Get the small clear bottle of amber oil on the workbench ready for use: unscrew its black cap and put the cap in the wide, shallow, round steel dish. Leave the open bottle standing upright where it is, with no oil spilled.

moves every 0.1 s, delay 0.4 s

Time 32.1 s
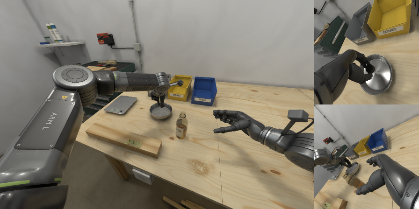C535 R555579325413534537539500592096t515491624i521602625m504603626r488603622l472602603e628567218 L500597385500600499522499403024t515473624i524434626m506435624r490459561l478460556e439530319

Lr500500499
L500498499r500500501
Lt502496499
Ll500500501
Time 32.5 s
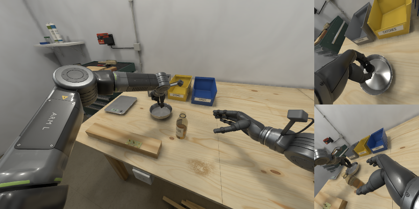C535 R555579325413534537539501592096t515491624i521602625m504603626r488603622l472601604e628567218 L500597385500600499522499403022t515472625i524433626m506437624r490458559l479460554e439530319

Lt501497499r500501501
Ll500501501
L499503499t501495499
L499508499
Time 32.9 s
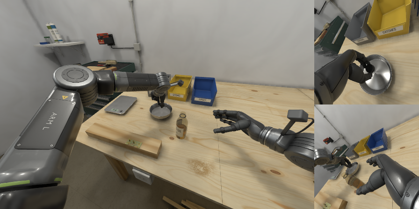C535 R555579325413534537539501592096t515491624i521602625m504603626r488603622l472600604e628567218 L500597385500600499522499403023t515472625i524433626m506436625r490458560l479460554e439530319

L498515499
L499519499l500499500
L499521498
L499519499
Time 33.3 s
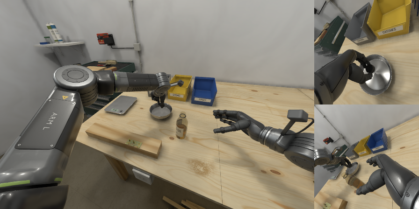C535 R555579325413534537539501592096t515491624i521602625m504603626r488603622l472600604e628567218 L500598385500600499522499403023t516473624i524434626m506436625r490459561l479460555e439530319

L499515499
L498510499e498512503
L499504499t500498499i500502499e497510502
L498501498t499500500i500501500
